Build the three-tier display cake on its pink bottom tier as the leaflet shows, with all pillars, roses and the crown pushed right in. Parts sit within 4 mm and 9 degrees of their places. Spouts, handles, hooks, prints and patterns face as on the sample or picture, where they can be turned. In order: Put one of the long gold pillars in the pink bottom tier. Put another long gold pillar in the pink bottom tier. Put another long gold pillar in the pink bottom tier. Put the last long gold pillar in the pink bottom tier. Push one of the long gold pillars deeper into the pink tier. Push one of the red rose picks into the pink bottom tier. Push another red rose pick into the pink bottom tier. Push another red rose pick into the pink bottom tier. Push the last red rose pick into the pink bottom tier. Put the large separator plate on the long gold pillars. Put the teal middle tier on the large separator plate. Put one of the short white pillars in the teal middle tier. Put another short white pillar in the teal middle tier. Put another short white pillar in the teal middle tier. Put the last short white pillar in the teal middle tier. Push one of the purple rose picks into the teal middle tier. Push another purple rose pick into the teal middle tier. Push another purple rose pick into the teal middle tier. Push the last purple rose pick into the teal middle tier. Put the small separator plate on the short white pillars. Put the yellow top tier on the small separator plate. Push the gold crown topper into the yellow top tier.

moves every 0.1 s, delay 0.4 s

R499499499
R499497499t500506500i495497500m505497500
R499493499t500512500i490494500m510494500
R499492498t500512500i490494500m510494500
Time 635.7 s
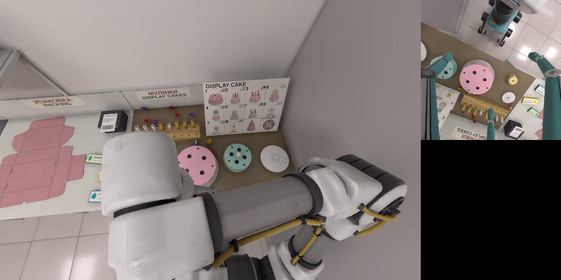C565 R480613263500600500400500497175t500404700i583548700m417548700e566571262

Rt500511500i491495500m509495500
Rt500511500i490495500m510495500
R499498499t500511500i490495500m510495500
Rt500511500i491495500m509495500
Rt500511500i491494500m509494500
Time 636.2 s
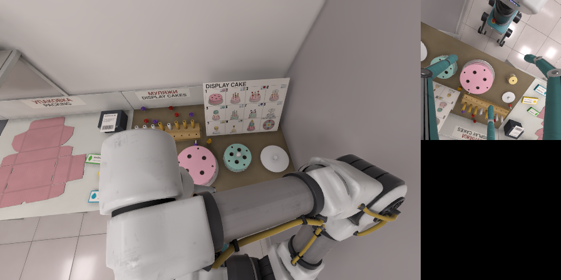C565 R481611263500600500400500497154t500417700i573542700m427542700e566570261

Rt500511500i491494500m509494500
Rt500511500i490494500m509494500
R498499498t500511500i490495500m510495500
Rt500511500i490494500m510495500
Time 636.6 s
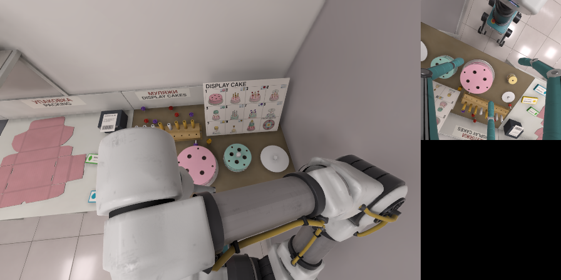C565 R481611263500600500400500497127t500431700i561535700m439535700e565570261

Rt500511500i490494500m510494500
R498499498t500512500i490494500m510494500
Rt500512500i490494500m510494500
Rt500512500i490494500m510494500
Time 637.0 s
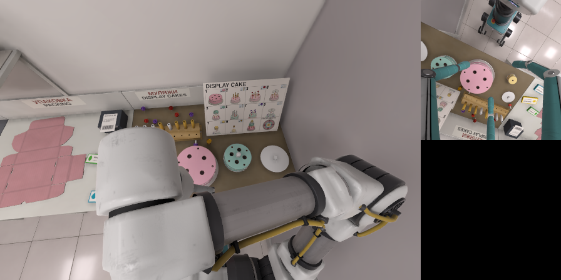C565 R480610263500600500400500497095t500447700i547527700m453527700e565570261

Rt500512500i489494500m511494500
Rt500513500i489494500m511494500
Rt500513500i489494500m511494500
Rt500506500i490494500m510494500
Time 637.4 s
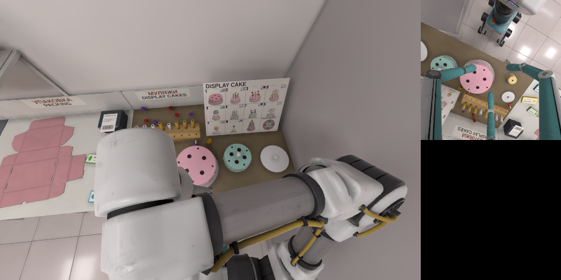C565 R480610263500600500400500497069t500461700i536521700m464521700e565570261

Rt500504500i495497500m505497500
Rt500504499i497498499m503498499
Rt500502500i499499500m501499500
R499500499e502499501
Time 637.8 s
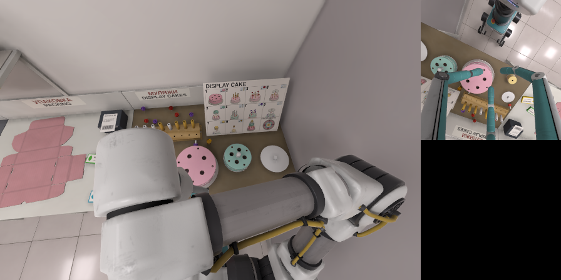C565 R480610263500600500400500497037t500477700i522513700m477513700e565570261

Re503497500
Rt500499500e504495500
Re504494500
R499500500e504493500
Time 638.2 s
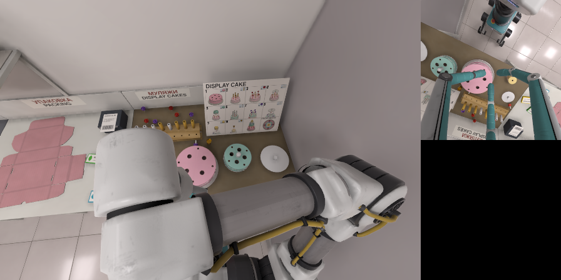C565 R480610263500600500400500497028t500481700i518510699m482510699e565570261

Re505492500
Re505490499
Re506489499
Re506487499
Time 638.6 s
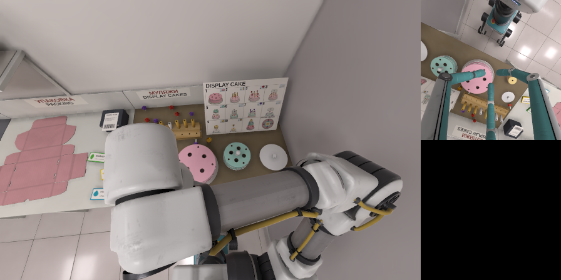C565 R480614267500600500400500497028t500479700i518510700m482510700e566571265

Re506486499
R498500499e506485498
Re506484498
Re506483497
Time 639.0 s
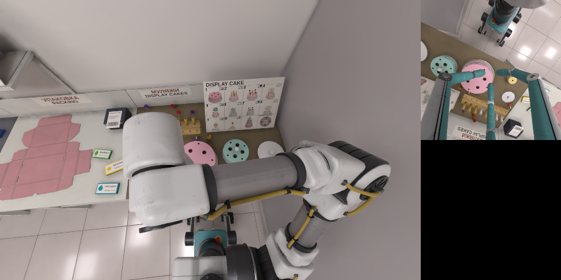C565 R480621276500600500400500497028t500479700i518510700m482510700e567574272

Re506482497
Re506482498
Re506482498
Re505482499
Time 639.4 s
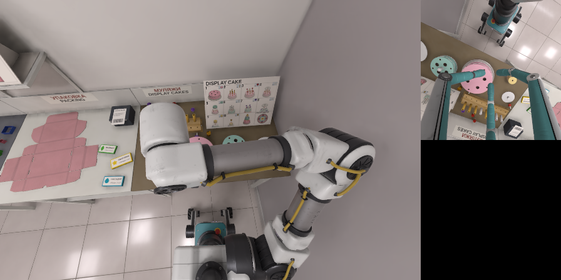C565 R479630287500600500400500497028t500479700i518510700m482510700e568577282

R499500499e505482499
Re504481499
Re504481499
Re504481499
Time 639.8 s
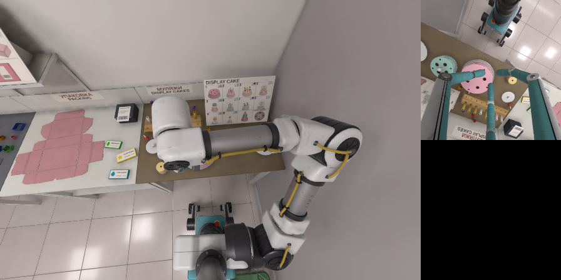C565 R479640299500600500400500497028t500479700i518510700m482510700e569581293

Re503482500
Re503482500
Re503482501
Re502481501
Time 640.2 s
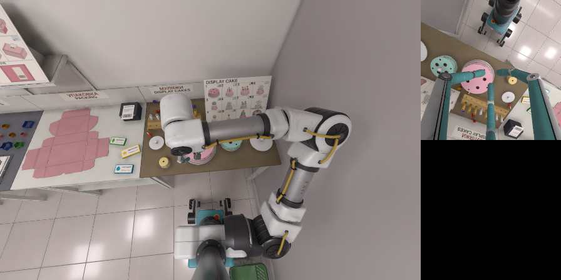C565 R479650309500600500400500497028t500479700i518510700m482510700e569584303

Re502481501
R499499498e502482502
Re502482502
Re501482502
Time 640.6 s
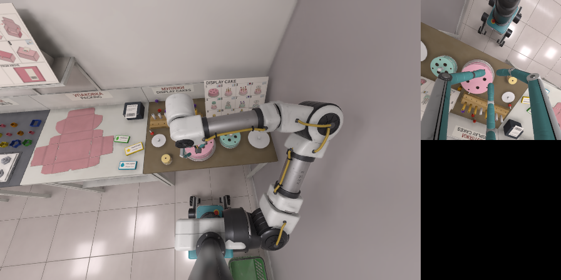C565 R479659317500600500400500497028t500479700i518510700m482510700e569587310

Re501482502
Re500483503
R499498499e500484503
Re501486503
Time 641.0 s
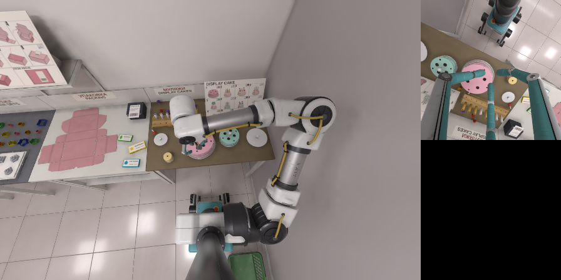C565 R478668323500600500400500497028t500479700i518510700m482510700e569590317

Re501489503
Re501491503
hold
Re501494502
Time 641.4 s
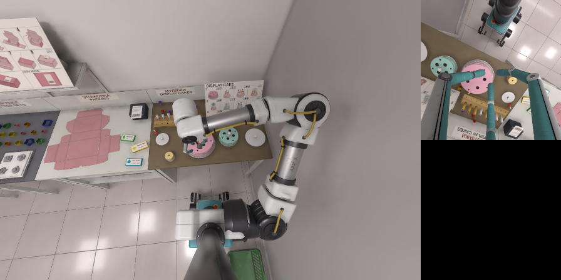C565 R478677327500600500400500497028t500479700i518510700m482510700e569592322

hold
hold
hold
hold
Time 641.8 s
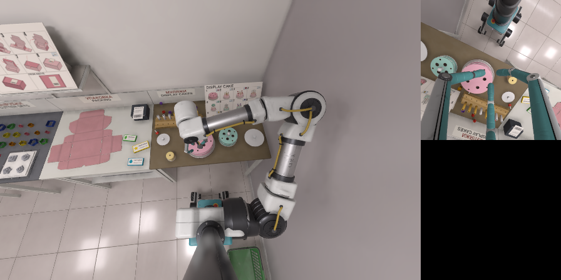C565 R478681328500600500400500497028t500479700i518510700m482510700e568594324

hold
B501503500
B502510500
B503520499
B505530499
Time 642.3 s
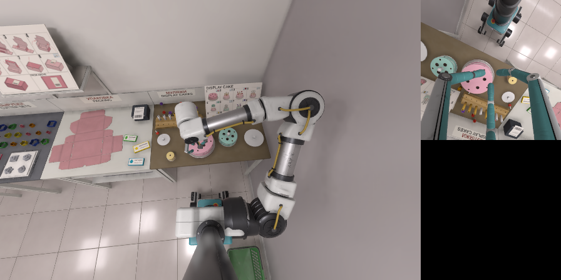C565 R478683329500600500400500497028t500479700i518510700m482510700e568595325

B506539499
B508547499
B509554499
B510560498
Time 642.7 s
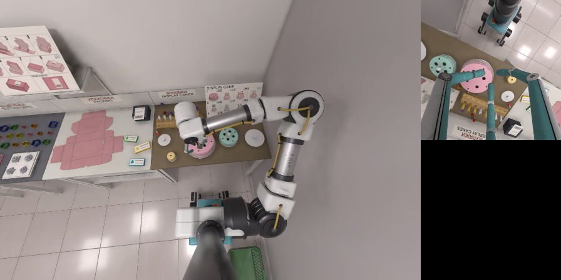C565 R476683329499600500400499497028t500479700i518510700m482510700e561595325

B511564498
B512567498
B512569499
B511571498
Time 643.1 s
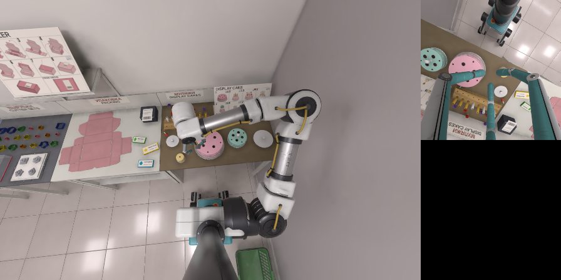C565 R475683329500600500400500497028t500479700i518510700m482510700e563595325

B511571498
B512569498
B512565499
B510560499
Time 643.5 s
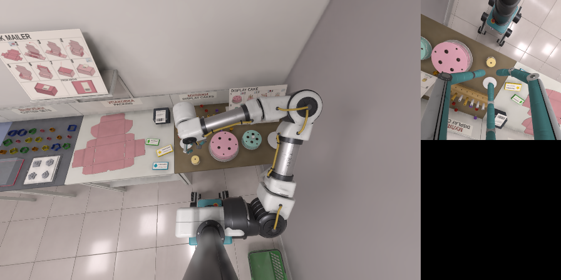C565 R477683329500600500400500497028t500479700i518510700m482510700e562595325

B509555499
B508548498
B507541499
B505532499
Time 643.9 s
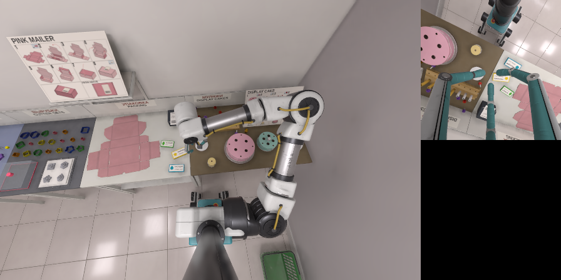C565 R479683329500600500400500497028t500479700i518510700m482510700e566595325

B504523500
B502513500
B504505500
B514500500
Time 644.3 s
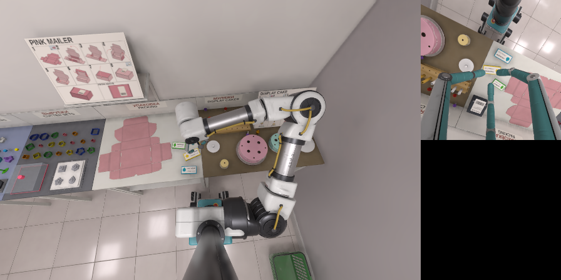C565 R480683329500600500400500497028t500479700i518510700m482510700e569595325

B529499500
B541500500
B544501499
B536501500
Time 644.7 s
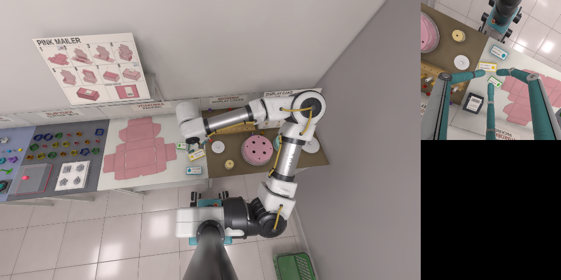C565 R480683329500600500400500497028t500479700i518510700m482510700e572595327

B520501500
hold
hold
hold
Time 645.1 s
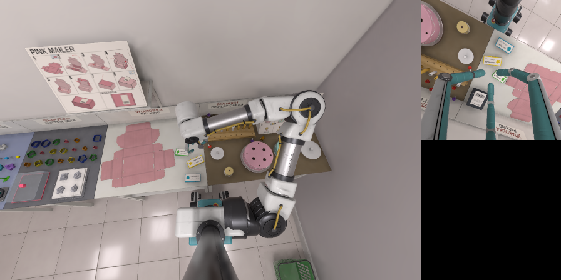C565 R478683329500600499400500497028t500479700i518510700m482510700e568595325

hold
hold
hold
hold
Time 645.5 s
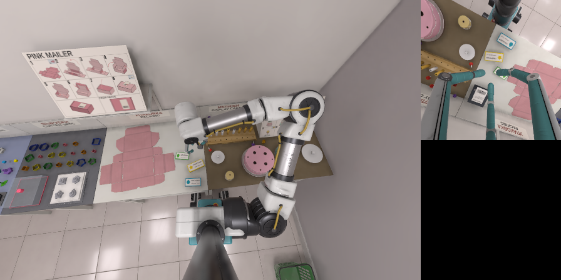C565 R478682329500600500400500497028t500479700i518510700m482510700e569595325

hold
hold
R499500501
R498501507502500502500
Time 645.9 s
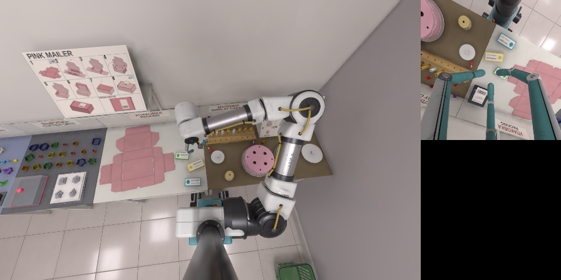C565 R478683329500600500400500497028t500479700i518510700m482510700e568595325

R498503518504499505500e513505500
R498505531507498509500e521508499
R499507545510496513500e529511498
R501508557513495516500e537516498
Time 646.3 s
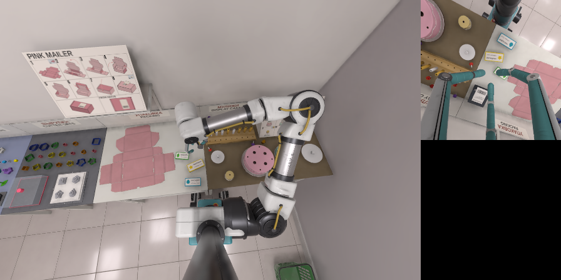C565 R478683329500600500400500497028t500479700i518510700m482510700e568595325

R505508567516493518500e544520496
R510508572520490519500e549523493
R516508572523487518500e553527490
R522507567526484517500e556530486
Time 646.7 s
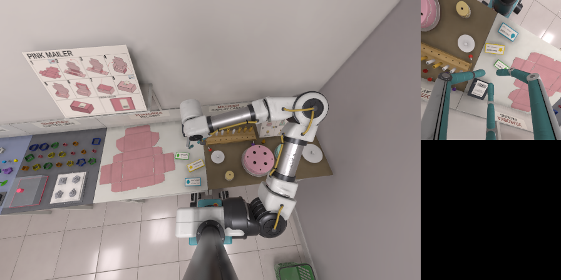C565 R477685341489599507401490494028t500479700i518510700m482510700e576598325

R526508559527482516500e558533482
R529509547528480514500e558534478
R530510533528478512500e556536475
R530512518527477509500e553536472
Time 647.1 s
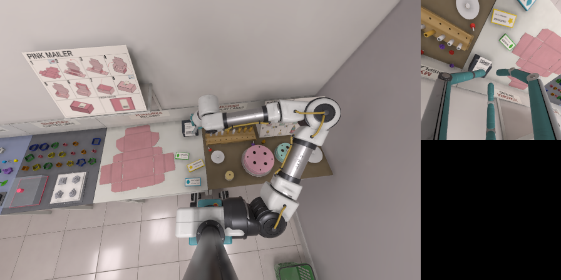C565 R480687368465589528407471476028t500479700i518510700m482510700e592606322

R528514503525477507500e549536470
R524515491523477506500e544534469
R520515482521478505500e538531470
R516515476518480504500e533527471
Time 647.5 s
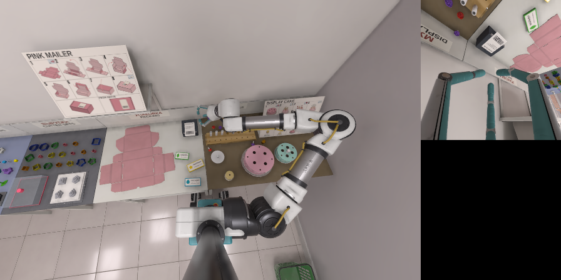C565 R487689382447574541419469450028t500479700i518510700m482510700e609616315

R512513475515483503500e526522475
R508511476511486502500e520518479
R505507481508490502500e515512483
R502505488505494501500e508506490
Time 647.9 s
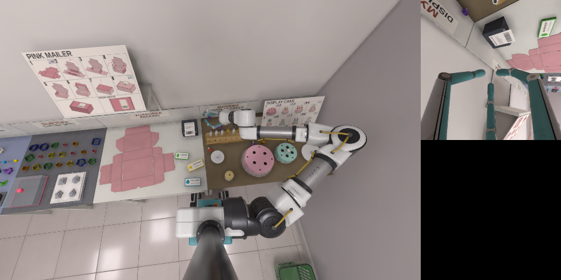C565 R494693380431559542437481425028t500479700i518510700m482510700e621626305

R500502493
hold
hold
hold
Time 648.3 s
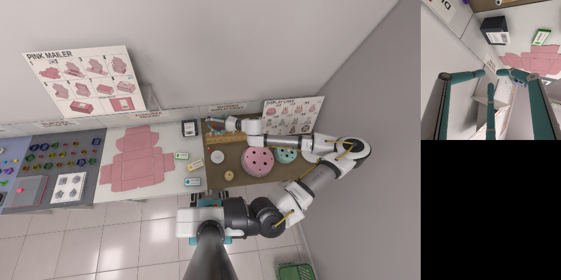C565 R497696373424552538450490414028t500479700i518510700m482510700e626632300

hold
R498498500
R498496503503499500500
R496492508506497501500
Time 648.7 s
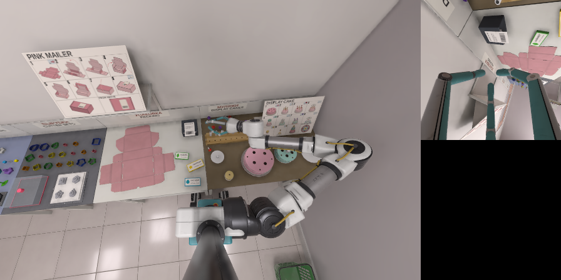C565 R497697372423551538451491413028t500479700i518510700m482510700e626632300

R495488513510494501500
R494485517513491501500
R494482519517489500500
R493483519520486498500
R494486518522483496500e495503509
R497493515522480494500e493505511
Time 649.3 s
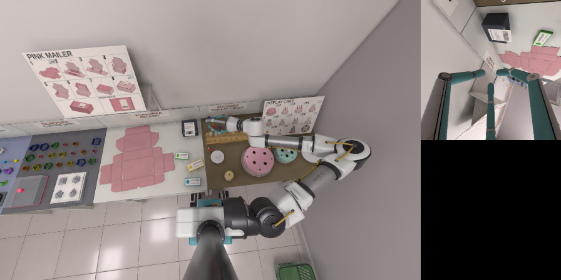C565 R496694375421548538455496411028t500479700i518510700m482510700e626632301

R501504512522478490500e494508511
R507517508521475486500e492509513
R514528507520474481500e491509514
R524541507518474477500e492510513
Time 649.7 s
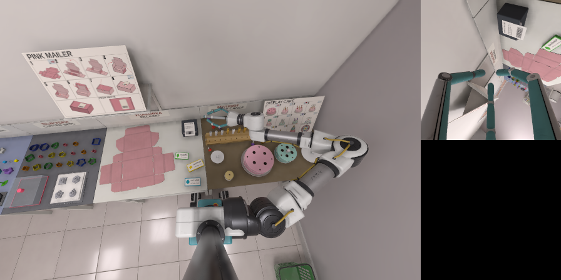C565 R494688382416542535469518406028t500479700i518510700m482510700e624632305

R536553508515475472500e489510515
R549562511512477469500e490511514
R561567513509479465500e490511514
R573567516506482463500e489510514
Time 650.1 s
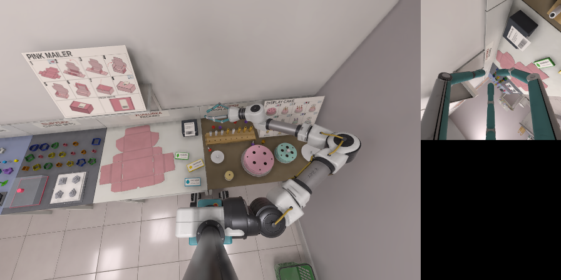C565 R496694384415548523500542409028t500479700i518510700m482510700e620634309

R582563517503486462500e489508513
R588557517500489462500e489510513
R590548516498493464500e489508512
R587538515497495466500e489508512
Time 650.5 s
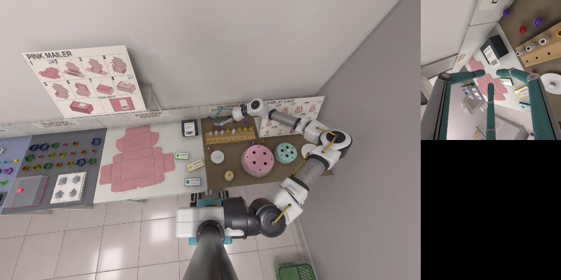C565 R513716387432572511538548421028t500479700i518510700m482510700e617638313

R581529512497498469500e491508510
R571520509497499473500e493508508
R558513506498500478500
R543508504498500484500
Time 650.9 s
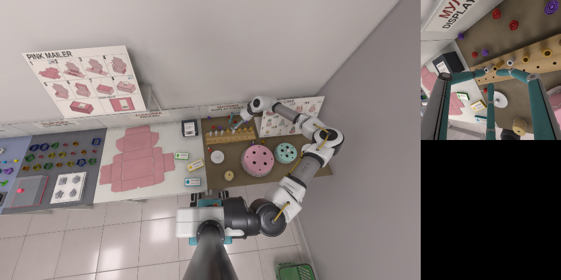C565 R544736392465594504563527427028t500479700i518510700m482510700e614640317

R527503502499501489500
R513501500
R505499499
R500499499500500499500
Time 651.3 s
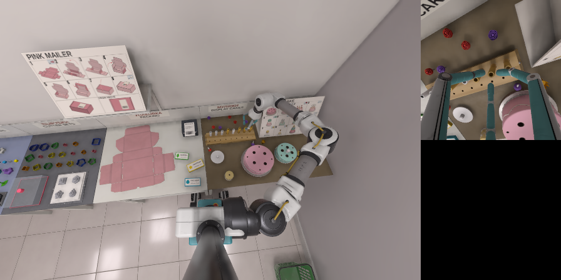C565 R569744395493600501569505428028t500479700i518510700m482510700e612642319

hold
hold
hold
R499505498
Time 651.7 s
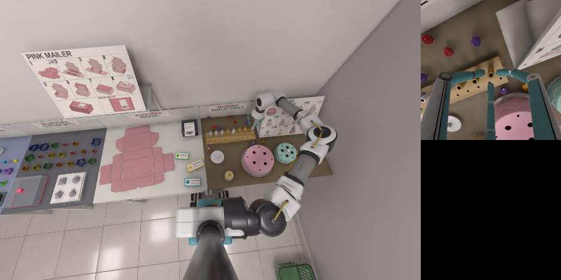C565 R575745396500600500568500427028t500479700i518510700m482510700e611641319

R499512498
R499518498
R499519499
R498513499
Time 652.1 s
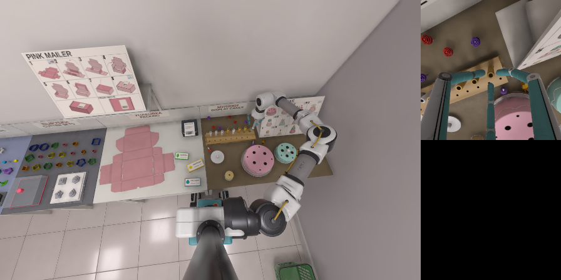C565 R575745396500600500568500427028t500479700i518510700m482510700e611642320

hold
R499501499
Rt500503500i497498500m503498500
Rt500509500i495497500m508496500
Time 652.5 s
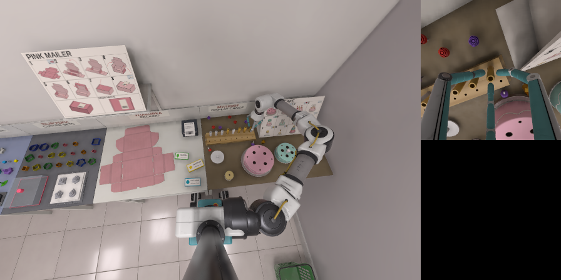C565 R575751396500600500568500427028t500479700i518510700m482510700e610645320

Rt500506500i495497500m505497500
Rt500506500i495497500m505497500
Rt500501499i498500499m502499499
Rt500507497i491495496m509495496
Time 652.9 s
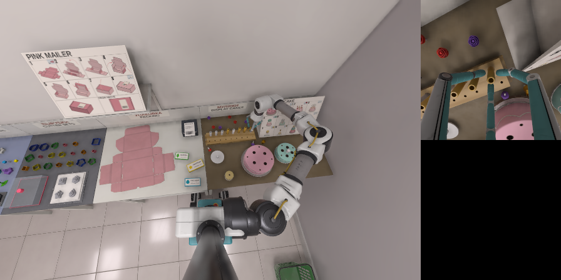C565 R575752396500600500569500427022t500483700i515508700m485508700e610645321

Rt500513495i484491493m517491493
Rt500517494i479487491m522488491
R499497499m521488491
R499491499
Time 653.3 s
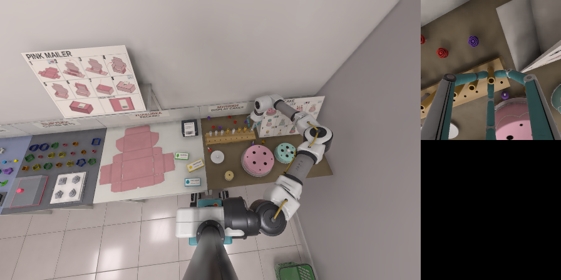C565 R575752396500600500568500427014t500487699i512507699m488507699e610645321

R499483498
R499473497
R500466493
R502463481
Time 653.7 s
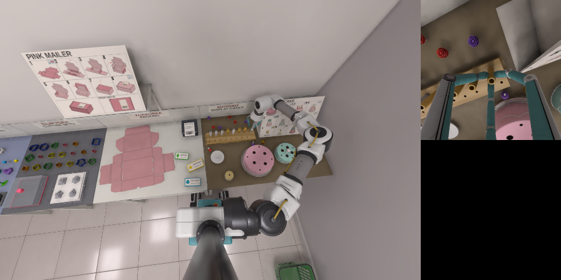C565 R575751396500600500568500427012t500489699i512507699m489506699e610645320

R506464467
R509468453
R512471444
R513475439
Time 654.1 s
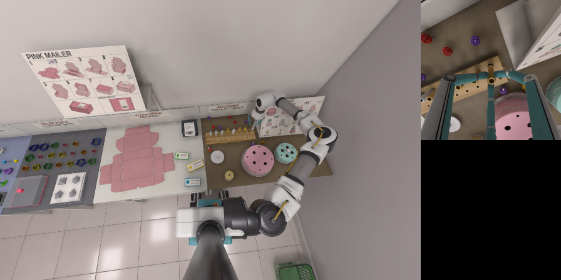C565 R575742394500600500569500427012t500489699i512507699m489506699e613640317

R513478436
R513481435e533502446
R513483435e530506445
R513486434e529514441
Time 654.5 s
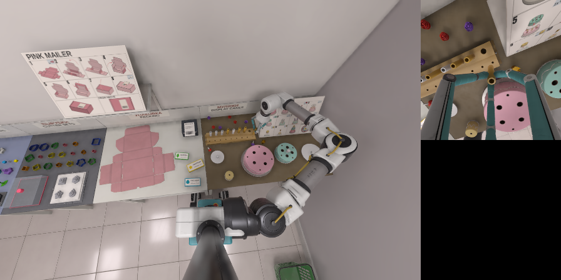C565 R579733378500600501568501427012t500489699i512507699m489506699e624636304

R513488434e527524439
R513490434
R514493434
R513499439
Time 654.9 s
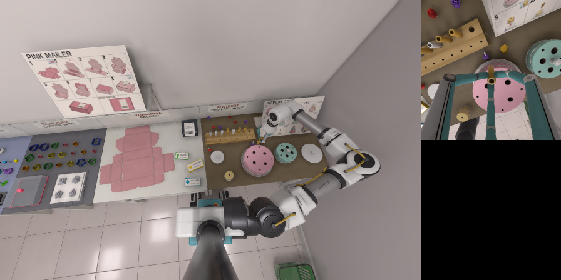C565 R584727357500600501568501427012t500489699i512507699m489506699e635638286

R511504446
R507510461499499500500
R504513476
R501511489
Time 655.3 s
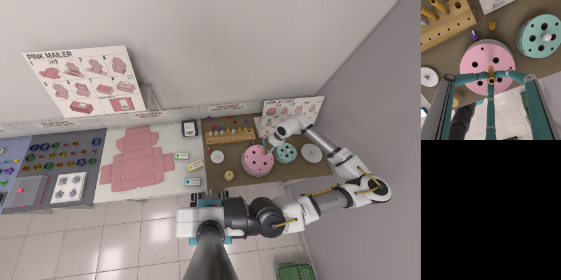C565 R588726337500600501568501427012t500489699i512507699m489506699e642647265

hold
hold
hold
hold
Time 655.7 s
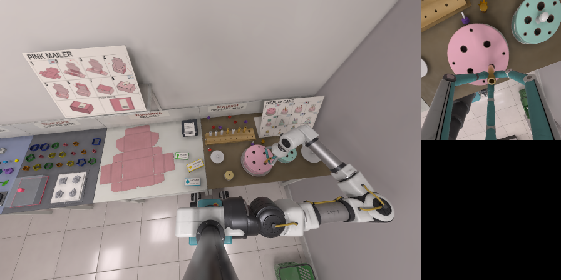C565 R590729327500600500569501428012t500489699i512507699m489506699e643652255

R498500499499500499500t500523491i470482485m530483485
R498502500498500498500t500527488i465479481m536480480
R497504501497500498500i464479480m536479480
R498505501t500527488
R498506500t500526489
